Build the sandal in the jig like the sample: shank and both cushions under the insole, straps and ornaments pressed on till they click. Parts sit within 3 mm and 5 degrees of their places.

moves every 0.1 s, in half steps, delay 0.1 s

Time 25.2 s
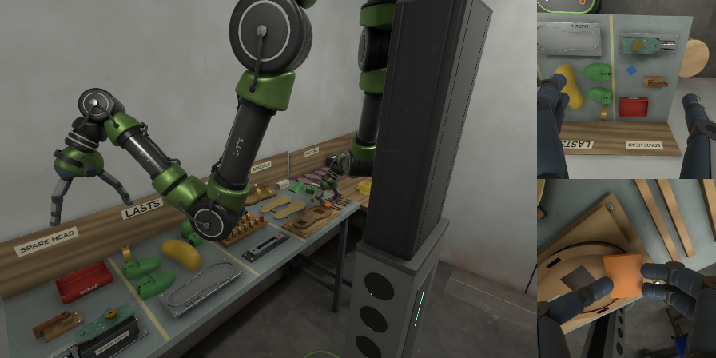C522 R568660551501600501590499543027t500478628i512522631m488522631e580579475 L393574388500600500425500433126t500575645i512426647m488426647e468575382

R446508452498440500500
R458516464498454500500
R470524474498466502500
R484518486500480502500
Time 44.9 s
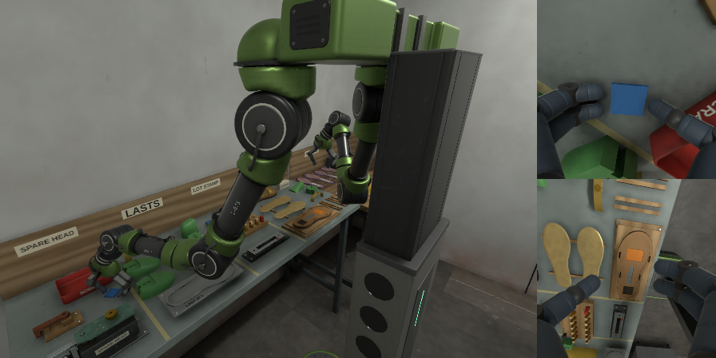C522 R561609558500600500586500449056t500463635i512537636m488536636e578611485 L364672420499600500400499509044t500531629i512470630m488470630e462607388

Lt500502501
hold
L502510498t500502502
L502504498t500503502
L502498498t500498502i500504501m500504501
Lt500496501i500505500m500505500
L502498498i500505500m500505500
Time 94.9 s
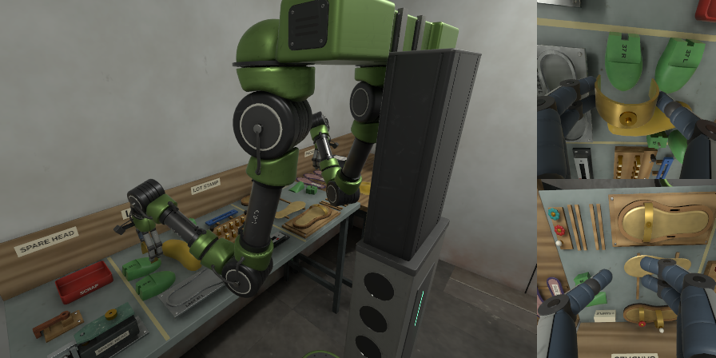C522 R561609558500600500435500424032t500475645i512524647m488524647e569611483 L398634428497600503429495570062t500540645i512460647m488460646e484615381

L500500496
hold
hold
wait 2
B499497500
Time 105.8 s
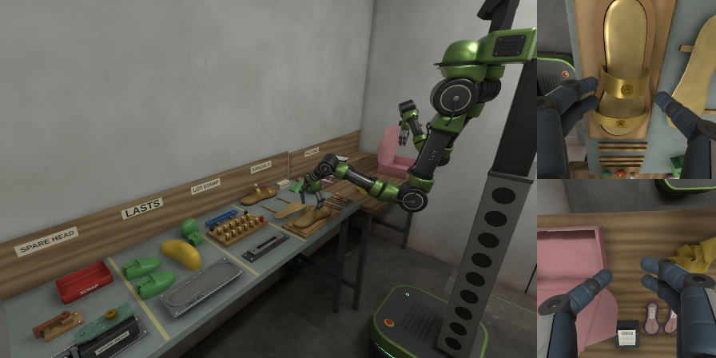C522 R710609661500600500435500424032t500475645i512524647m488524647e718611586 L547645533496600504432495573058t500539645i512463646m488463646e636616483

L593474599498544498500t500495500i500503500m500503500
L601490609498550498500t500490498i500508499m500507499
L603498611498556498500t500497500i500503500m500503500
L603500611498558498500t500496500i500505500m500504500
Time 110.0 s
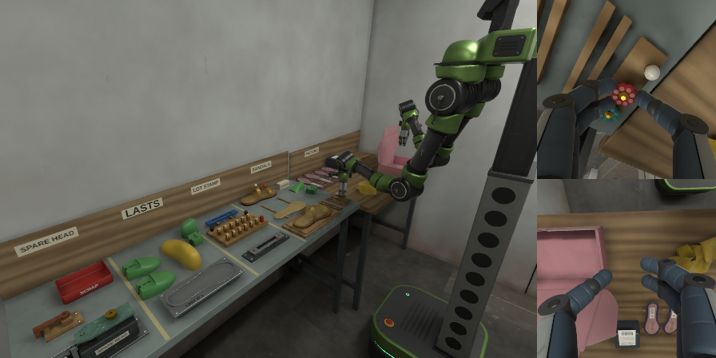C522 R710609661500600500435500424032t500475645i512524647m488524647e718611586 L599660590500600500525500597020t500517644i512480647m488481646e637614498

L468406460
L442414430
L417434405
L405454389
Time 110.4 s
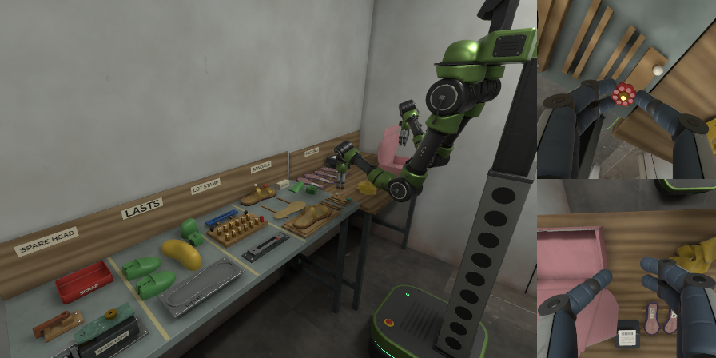C522 R711609661500600500435500424032t500475645i512524647m488524647e718611586 L590645580500600501525499597020t500517644i512480647m488481646e635614496

L399474381
L397486379
L397494381
L401502387
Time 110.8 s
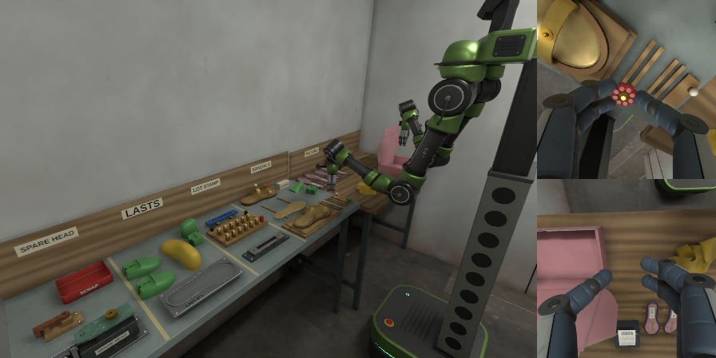C522 R710609661500600500435500424032t500475645i512524647m488524647e718611586 L572641559500600501525499597020t500517644i512480647m488481646e631614491

L413512399
L429524414
L456536444
L478542470
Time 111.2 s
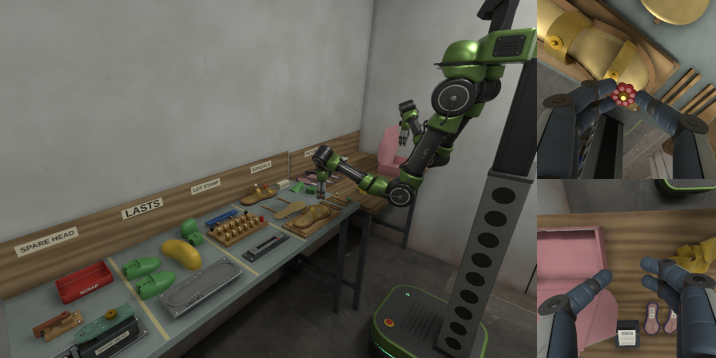C522 R710609661500600500435500424032t500475645i512524647m488524647e718611586 L558645544500600501525499597020t500517644i512480647m488481646e627614488

L494532490
Lt500482493i500518493m500517493
hold
hold
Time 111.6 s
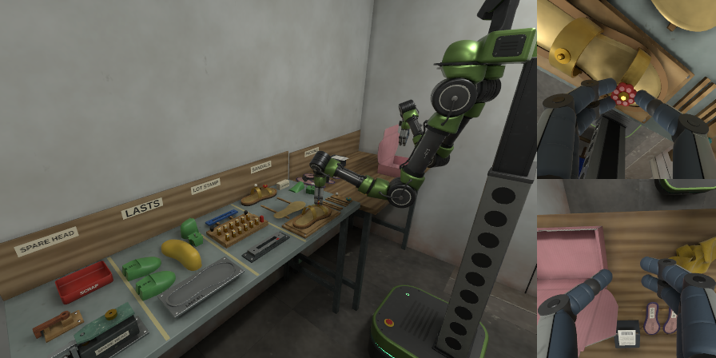C522 R710609661500600500435500424032t500475645i512524647m488524647e718611586 L557649543500600500525500597020t500518645i512481646m488481646e628614487

hold
L500500498496498500500
L500500498494498498500
L502502500
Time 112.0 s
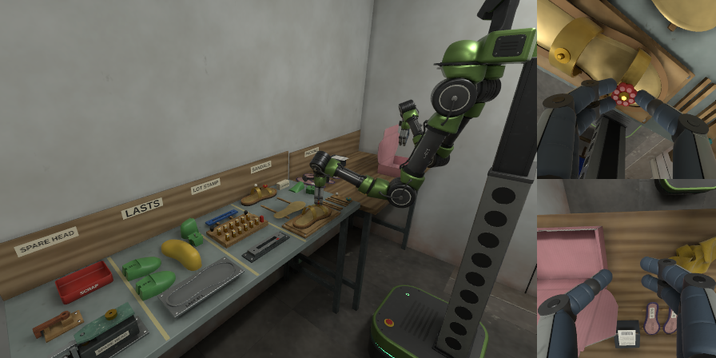C522 R710609661500600500435500424032t500475645i512524647m488524647e718611586 L557649543500600498524501597020t500518645i512481646m488481646e627614488

L502506498
L502508498
L500508498
hold
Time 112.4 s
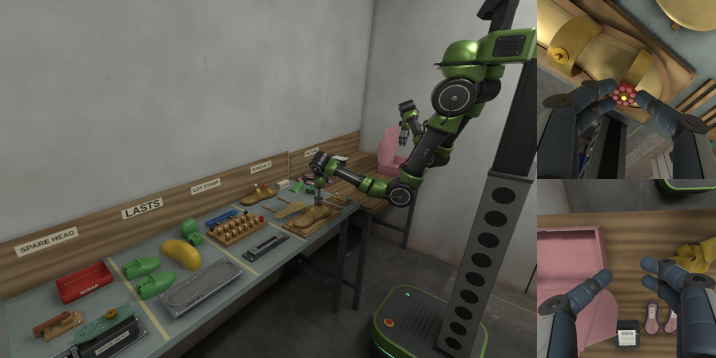C522 R710609661500600500435500424032t500475645i512524647m488524647e718611586 L557651543501600497524502597020t500518645i512481646m488481646e627614488

hold
hold
L502506498t500478490i500521491m500520492
L502514498t500468482i500529486m500527487
L502520498t500467481i500530485m500529486
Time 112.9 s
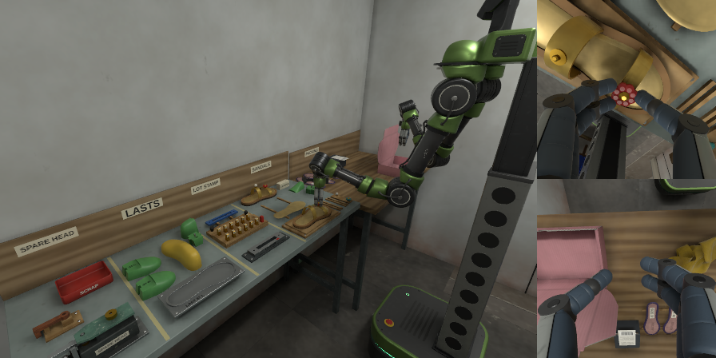C522 R710609661500600500435500424032t500475645i512524647m488524647e718611586 L557652543501600498524502597019t500518644i512481646m488482646e627614488

L502524498
L502528498
L502534496t500467480i500529487m500528488
L502534496
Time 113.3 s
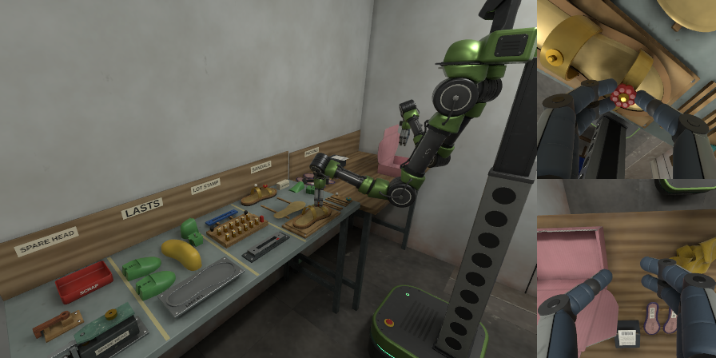C522 R711609661500600500435500424032t500475645i512524647m488524647e718611586 L557652543500600498524502597018t500517643i512481645m488482645e627614488

hold
hold
L502516496
L502502496t500475487i500523491m500522492
L502500496t500491497i500508498m500508498
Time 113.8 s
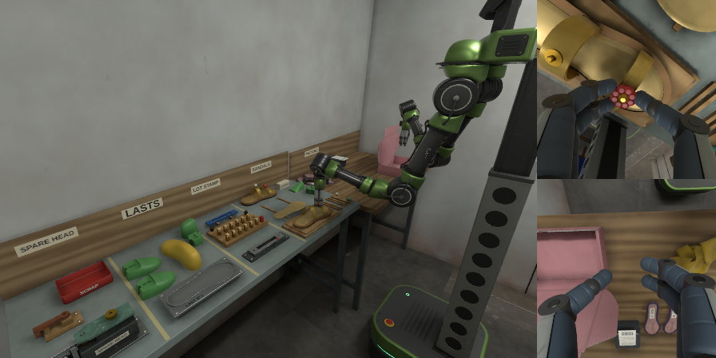C522 R711609661500600500435500424032t500475645i512524647m488524647e718611586 L557652543500600497524503597018t500516643i512481646m488481645e627614488

L502500496t500501500i500499500m500499500
Lt500502500i500498500m500498500
Lt500502500i500497500m500497500
Lt500502500i500497500m500497500
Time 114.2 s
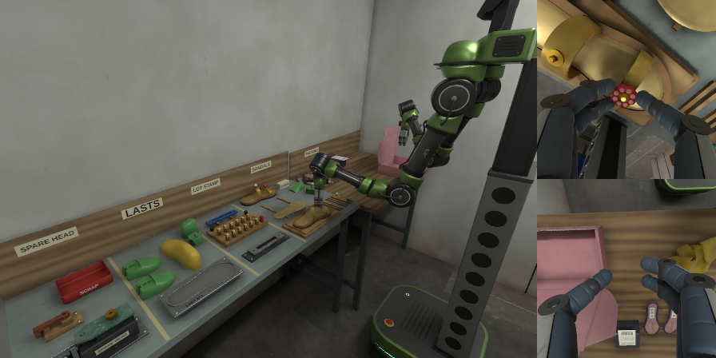C522 R710609661500600500435500424032t500475645i512524647m488524647e718611587 L557652543501600497524502597023t500519644i512479646m488479646e627614488

Lt500502500
hold
L500496498t500500502i500503501m500503501
L502476500t500499501i500502500m500502500
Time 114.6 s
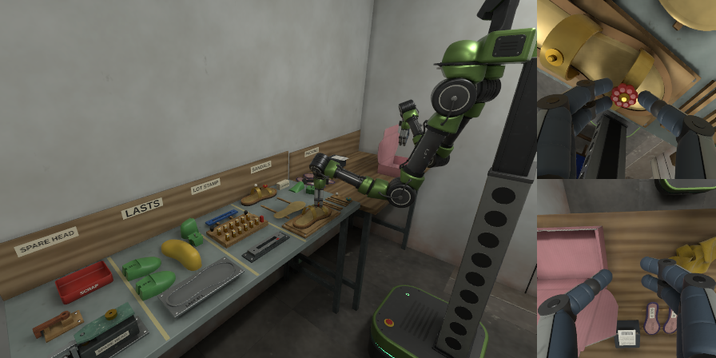C522 R710609661500600500435500424032t500475645i512524647m488524647e718611587 L557652543501600497524502597028t500522644i512477646m488477646e628614488

L506454506t500487496i500511497m500511497
L522442532500496500500t500499500i500502500m500502500
L542448564500492500500t500491497i500509498m500509498
L565464598502488500500t500486494i500513496m500513496
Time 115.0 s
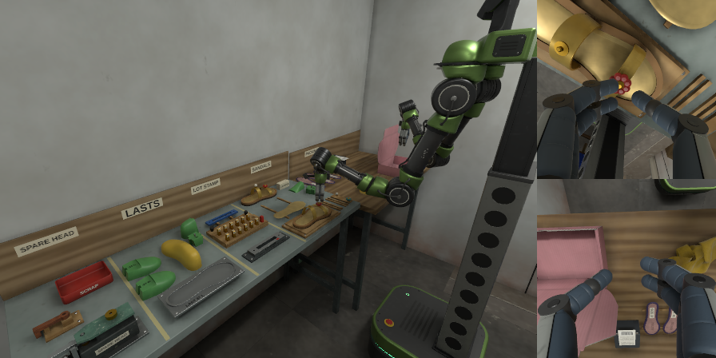C522 R710609661500600500435500424032t500475645i512524647m488524647e718611586 L559645546501600497523502597016t500516643i512482645m488483645e627614488

L579478619502486502500t500505502i500498501m500498501
L587492629502484502500
L589498631502482502500
L589506631504482500500
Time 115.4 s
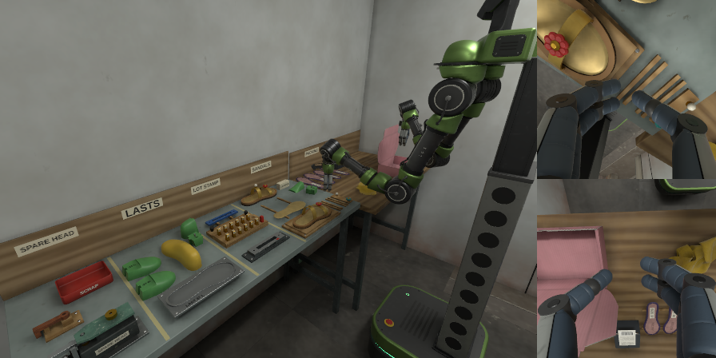C522 R710609661500600500435500424032t500475645i512524647m488524647e718611586 L575642570500600498513502599019t500519645i512482646m488483646e630613495

L587514629504482500500
L581530619504484500500
L573542605502486500500
L553558578502488500500
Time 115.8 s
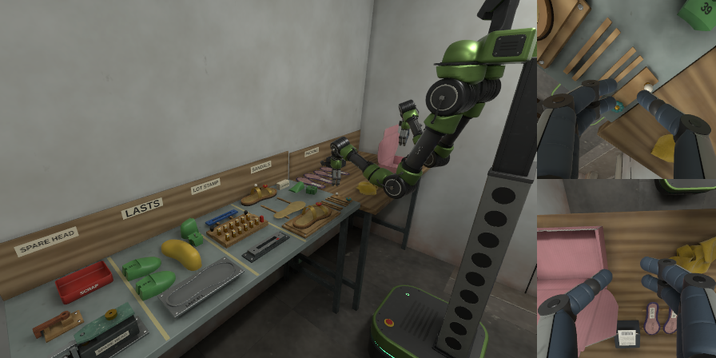C522 R710609661500600500435500424032t500475645i512524647m488524647e718611586 L589646592500600499503501600022t500521645i512481646m488481646e633612503

L534562548502492500500
L516546520
L506522504502498500500
hold
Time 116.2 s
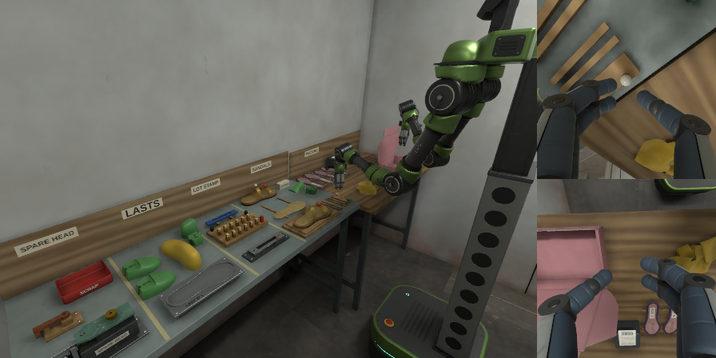C522 R711609661500600500435500424032t500475645i512524647m488524647e718611586 L594654598500600499499501600022t500521645i512481646m488481646e634611505

hold
hold
L500526498
L500552500502500502500
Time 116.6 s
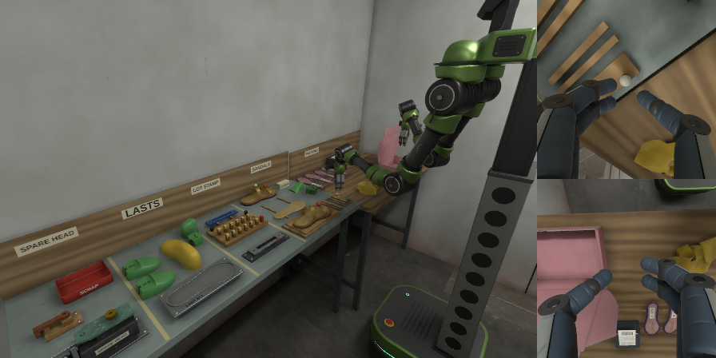C522 R711609661500600500435500424032t500475645i512524647m488524647e718611586 L594655599500600500499500600022t500521645i512481646m488481646e634611505

L500564498
L500554498
L500532498
hold
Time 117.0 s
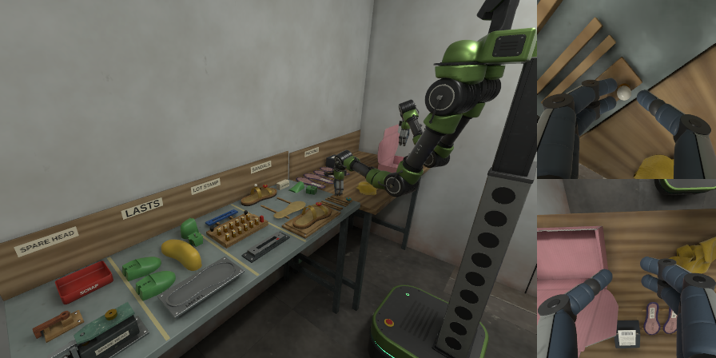C522 R710609661500600500435500424032t500475645i512524647m488524647e718611586 L594666599500600500499500600022t500521645i512481646m488481646e635612504

hold
Lt500497500i500504500m500503500
Lt500496500m500504500
L500500498i500504500
Lt500496500i500504500m500504500
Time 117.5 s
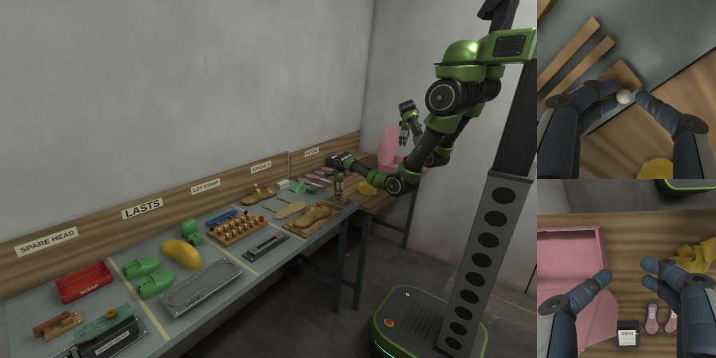C522 R711609661500600500435500424032t500475645i512524647m488524647e718611586 L594666599500600500499500600016t500518645i512484646m488484646e635612504

Lt500496500i500504500m500504500
Lt500496500i500504500m500504500
Lt500496500i500504500m500504500
Lt500501500i500505500m500504500
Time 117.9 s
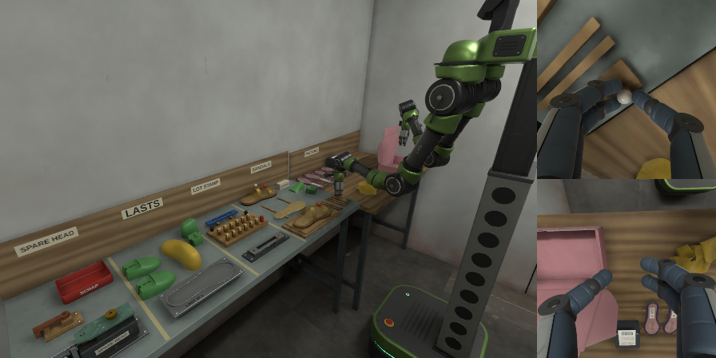C522 R711609661500600500435500424032t500475645i512524647m488524647e718611586 L594666599500600500499500600010t500514645i512487647m488487646e635612504

Lt500501500i500499500m500502500
Lt500497499i500502499
Lt500492497i500503498m500502498
hold
Li500504499m500504499
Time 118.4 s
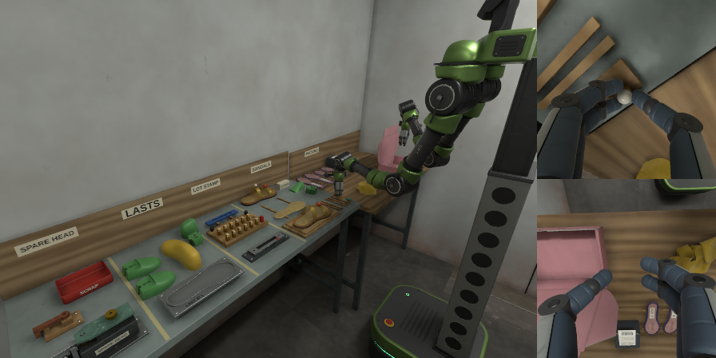C522 R710609661500600500435500424032t500475645i512524647m488524647e718611586 L594666599500600500499500600008t500513645i512488646m488488646e635612504

Lm500504499
hold
hold
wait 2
L500480498
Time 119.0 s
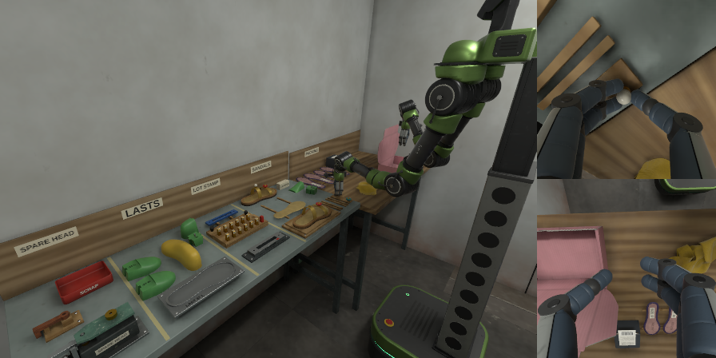C522 R711609661500600500435500424032t500475645i512524647m488524647e718611586 L594666599500600500499500600007t500513645i512488646m488489646e635612504

L500458498
L498426496
L492404486
L470398456
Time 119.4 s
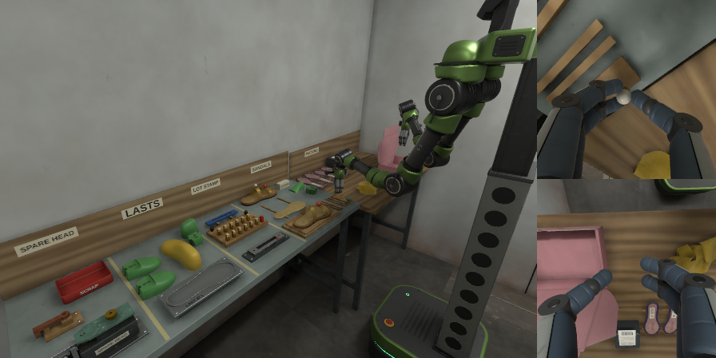C522 R710609661500600500435500424032t500475645i512524647m488524647e718611586 L594658599499600500499500600007t500512645i512488646m488488646e634612504

L443406420
L421430391
L409454375
L405476367498500498500
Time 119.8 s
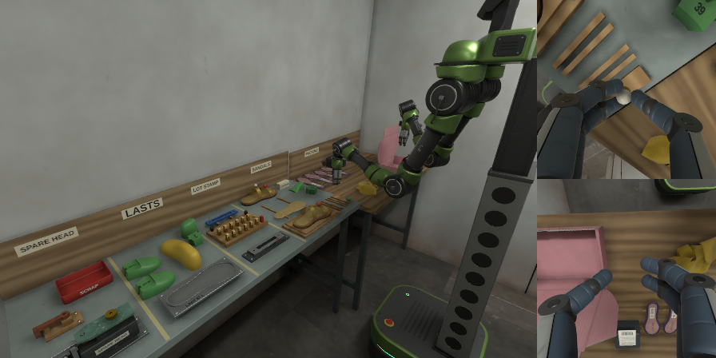C522 R711609661500600500435500424032t500475645i512524647m488524647e718611586 L584642585499600501499499600007t500512645i512488646m488488646e632613498

L403488365
L403494363
L403498365
L403498365t500495499i500505498
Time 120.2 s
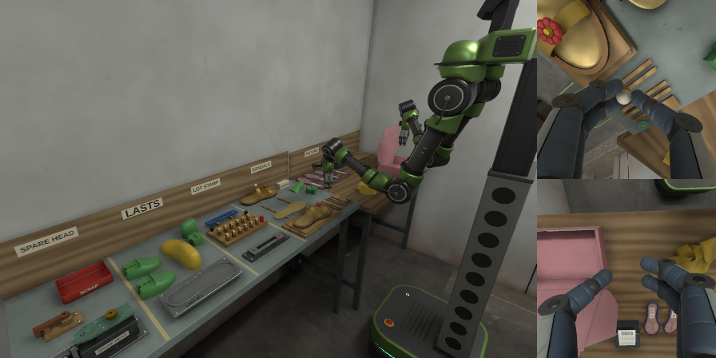C522 R710609661500600500435500424032t500475645i512524647m488524647e718611586 L569640564500600501499499600007t500512645i512488646m488488646e630614493

L407500369
L415502381
L427504399
L445514424
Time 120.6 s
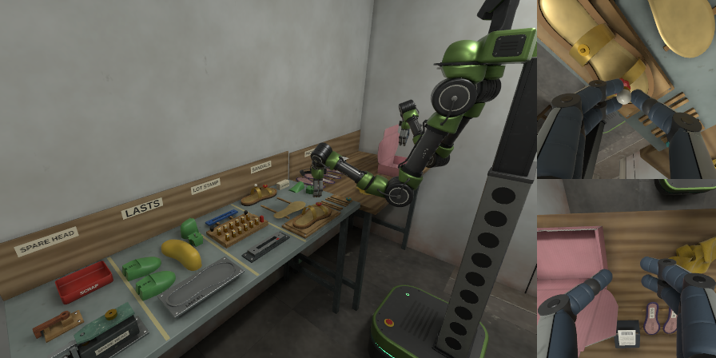C522 R710609661500600500435500424032t500475645i512524647m488524647e718611586 L552640541500600501499499600007t500513645i512488646m488489646e625613488

L466524450
L484522474
hold
hold
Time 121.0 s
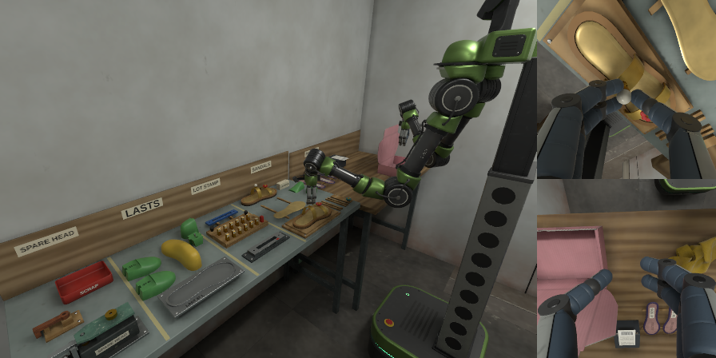C522 R710609661500600500435500424032t500475645i512524647m488524647e718611586 L544644530501600500499500600007t500513645i512488646m488489646e622613486

hold
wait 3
L500498500
hold
hold
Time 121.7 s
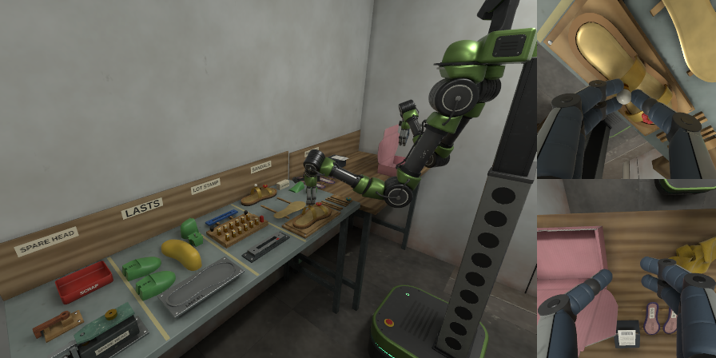C522 R710609661500600500435500424032t500475645i512524647m488524647e718611586 L544644531500600500499500600007t500513645i512488646m488489646e622613486

hold
L502500496504500500500
L504500496506500502500
L504504496
L502506496
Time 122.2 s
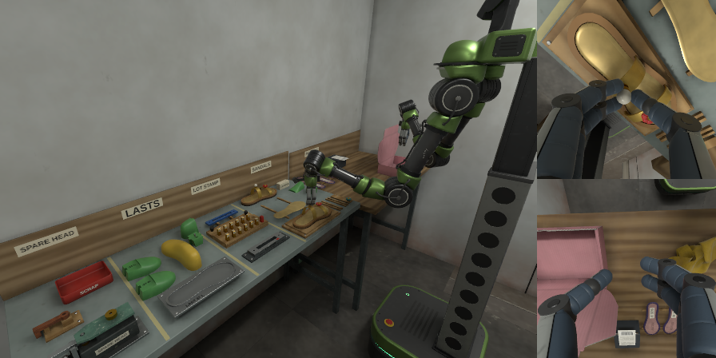C522 R710609661500600500435500424032t500475645i512524647m488524647e718611586 L544644531500600502499498600007t500513645i512488646m488489646e623613485

L502508496
L502508498
hold
hold
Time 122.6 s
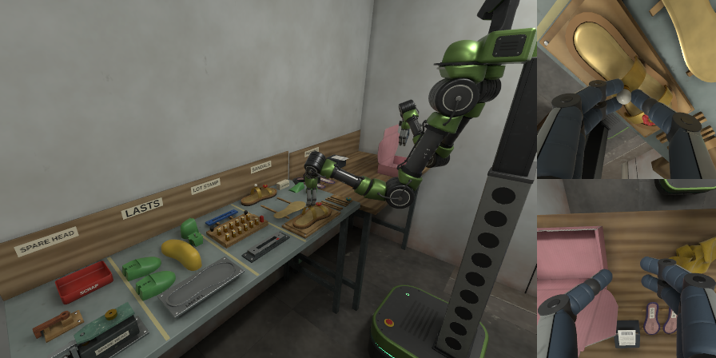C522 R710609661500600500435500424032t500475645i512524647m488524647e718611586 L544646530499600502499498600007t500513645i512488646m488489646e624613485

hold
Lt500496499i500503499m500503499
Lt500499500i500501500m500501500
Lt500501500i500499500m500499500
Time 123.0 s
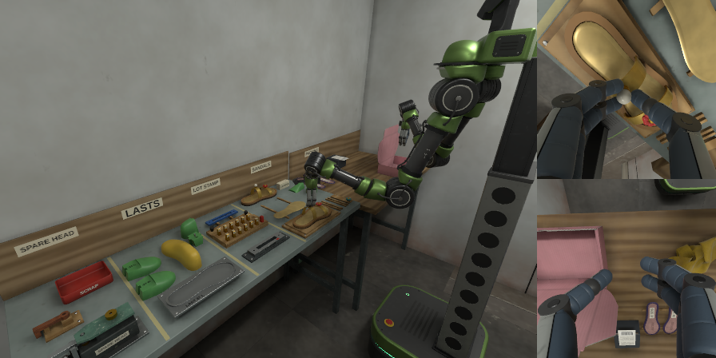C522 R710609661500600500435500424032t500475645i512524647m488524647e718611586 L544646530499600502499498600008t500513646i512488646m488488646e624613485

Lt500502500i500498500m500498500
Lt500503500i500497500m500496500
Li500497500
hold
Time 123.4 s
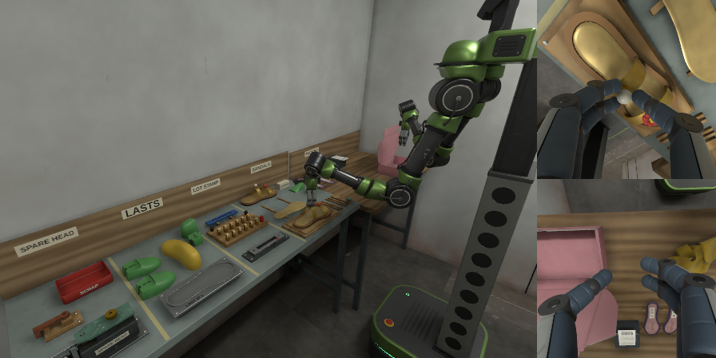C522 R710609661500600500435500424032t500475645i512524647m488524647e718611586 L544646530499600502499498600013t500516646i512485647m488485646e624613485

Lt500502500
L500496498t500504500i500497500m500497500
L500482498t500509500i500492500m500491500
L500468500498500500500i500492500
L502470512
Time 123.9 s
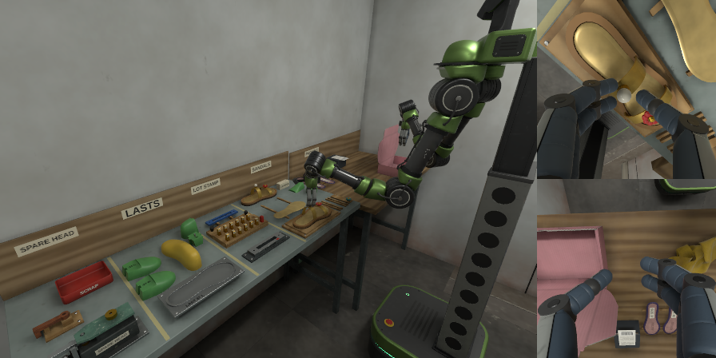C522 R710609661500600500435500424032t500475645i512524647m488524647e718611586 L544643530499600502499498600027t500523646i512479647m488478646e623613485

L502482522496500498500
L500494528
L500498524
L500502516
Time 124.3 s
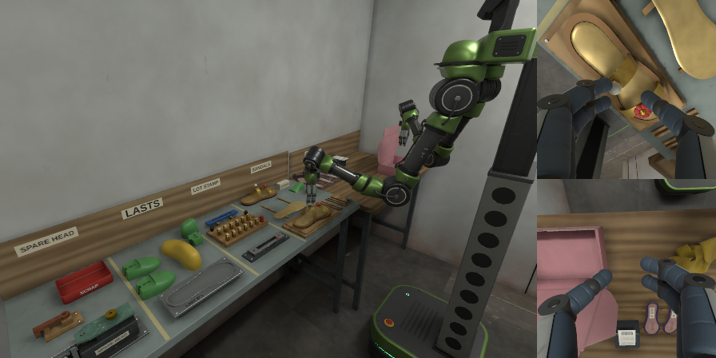C522 R710609661500600500435500424032t500475645i512524647m488524647e718611586 L544641535500600500499500600032t500525646i512476647m488475646e621612487

L502504508
L502508502
L502514498
L502520498
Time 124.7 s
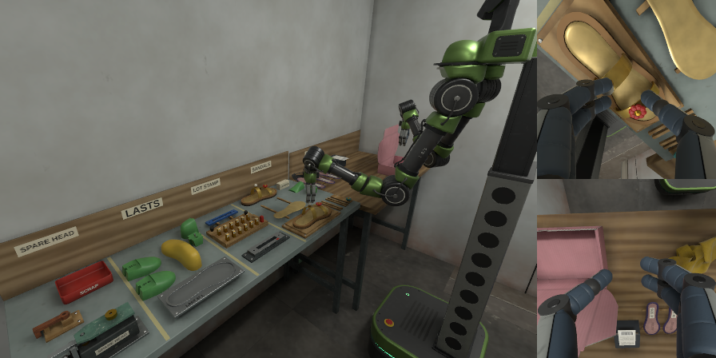C522 R710609661500600500435500424032t500475645i512524647m488524647e718611586 L544642536500600500499500600032t500525646i512476646m488476646e621612487

L502526498500500500500
L502530498i500498501m500499501
L502534498
Lm500498502
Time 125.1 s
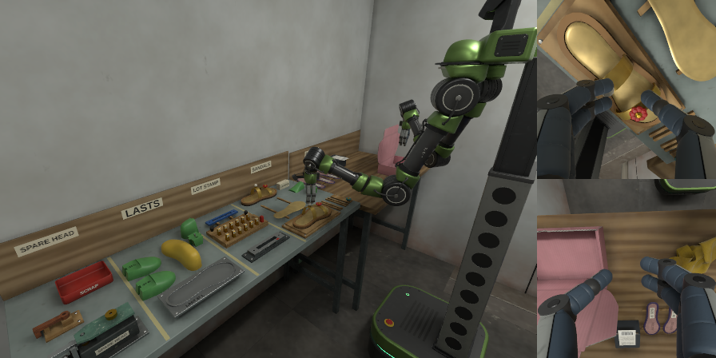C522 R711609661500600500435500424032t500475645i512524647m488524647e718611586 L544643536499600499499501600031t500525646i512477645m488477645e621612488

Li500497503m500498503
Li500496503
Lm500497504
Li500495504
L502530498m500497504
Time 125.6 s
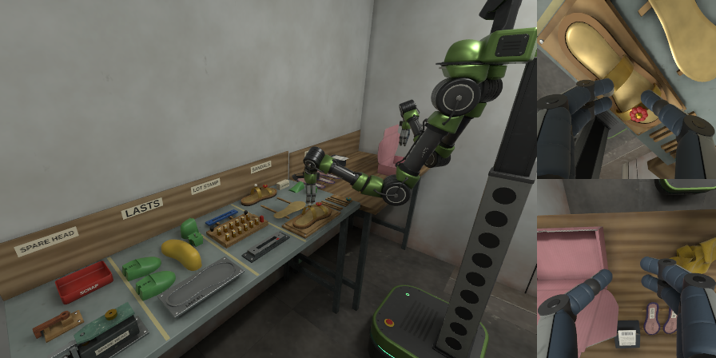C522 R711609661499600500435500424032t500475645i512524647m488524647e718611586 L544643536499600498499502600031t500525646i512477645m488476645e621612488

L502512498i500495504m500497504
L502492498t500505500i500490504m500492504
L502472498t500513500i500479502m500482503
L502452496t500521499i500468499m500470500
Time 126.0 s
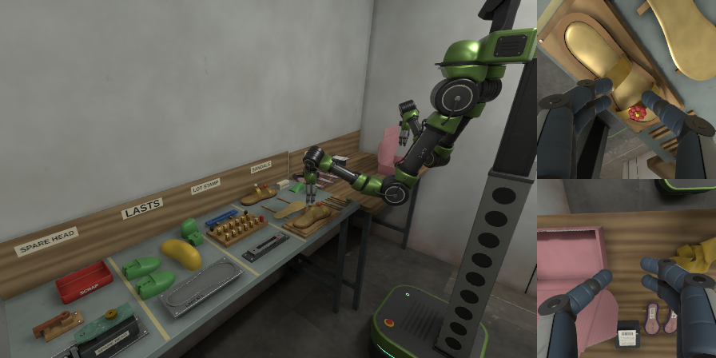C522 R710609662500600500435500424032t500475645i512524647m488524647e718611587 L544642537500600499499501600040t500530646i512473648m488472648e620612488

L498426492t500526499i500458495m500460496
L496410492t500523500i500470496m500471496
L480398496i500490498m500489498
L464396500i500503501m500502500
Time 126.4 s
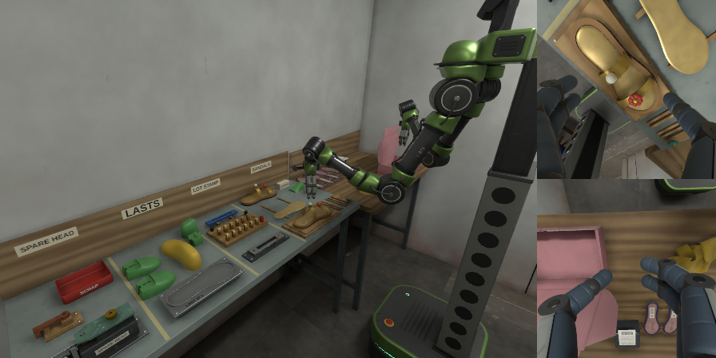C522 R711609661500600500435500424032t500475645i512524647m488524647e718611587 L543629535500600500499500600101t500555646i512436645m488437646e617611489

L442412500
L430436498i500505501
L430464496m500502500
L440482496
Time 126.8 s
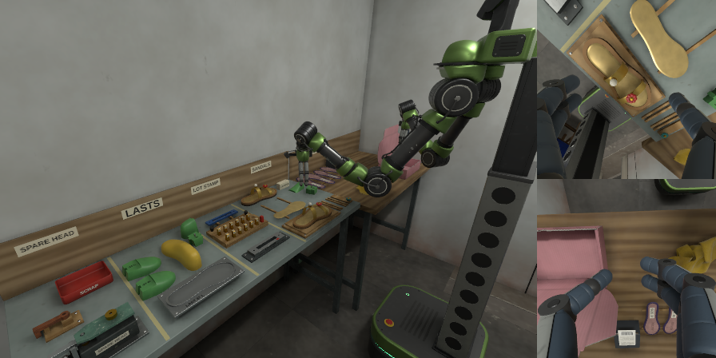C522 R710609661500600500435500424032t500475645i512524647m488524647e718611587 L531614536500600500499500600100t500559646i512442647m488441647e602602493

L464494496
L484496498
hold
hold
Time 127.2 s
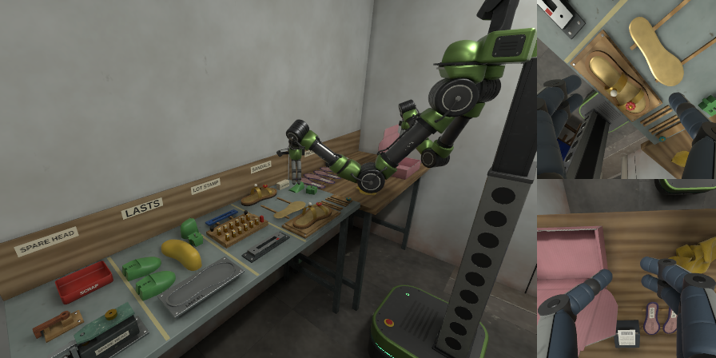C522 R710609661500600500435500424032t500475645i512524647m488524647e718611586 L526614535500600500499500600100t500559646i512442647m488442646e598600493

L502500498
hold
hold
L502500498
